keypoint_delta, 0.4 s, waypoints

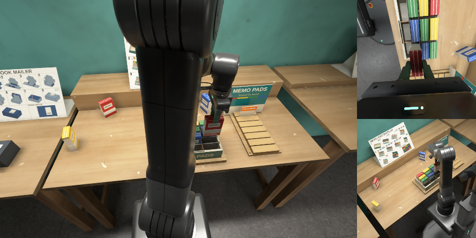R 145 470 495, 0 100 5, -11 -5 99, 30. Base. Head -6 44. Camera 698, 0 70 72, 100 0 0

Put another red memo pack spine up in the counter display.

R501550500498500507500500495 B500500500 E500500
